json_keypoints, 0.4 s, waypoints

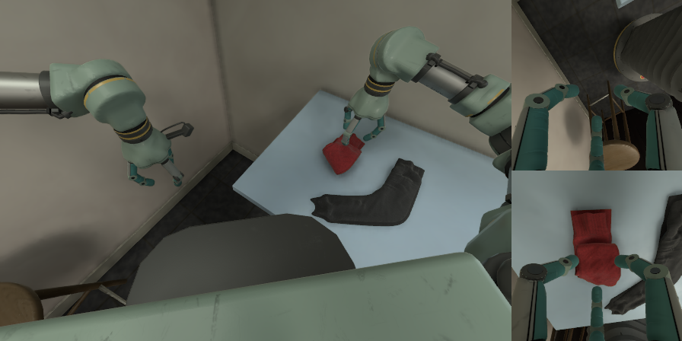R 482 -364 913, -3 -2 -100, -99 -11 3, 61, tips 0 -39 147, 33 20 147, -33 20 147. L 401 175 931, 0 1 -100, -63 -78 0, 60, tips 0 38 147, 33 -19 147, -33 -19 147. Base. Head -8 56. Camera 96 -11 1364, 55 -8 -83, -14 -99 0
{"right": {"points": [486.1, -361.8, 1033.4, 522.9, -359.6, 912.1, 442.0, -368.2, 914.7], "thumb": [0.0, -38.9, 146.6], "index": [33.2, 19.5, 146.7], "middle": [-33.3, 19.6, 146.8]}, "left": {"points": [400.9, 174.7, 1051.1, 375.5, 144.4, 931.0, 425.9, 206.4, 931.3], "thumb": [0.0, 37.8, 146.8], "index": [33.0, -19.2, 146.6], "middle": [-32.9, -18.9, 146.8]}, "base": [0.0, 0.0, 0.000], "head": [-0.141, 0.978]}

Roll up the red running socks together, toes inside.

{"right": {"points": [425.0, -265.2, 1019.2, 493.7, -314.7, 925.1, 415.9, -319.4, 905.1], "thumb": [0.0, -38.8, 146.6], "index": [32.9, 19.5, 146.7], "middle": [-33.6, 19.7, 146.8]}, "left": {"points": [401.0, 175.3, 1050.9, 375.7, 144.9, 930.8, 426.1, 206.8, 931.1], "thumb": [0.0, 37.6, 146.8], "index": [33.2, -19.3, 146.5], "middle": [-32.9, -19.0, 146.7]}, "head": [-0.143, 0.978]}
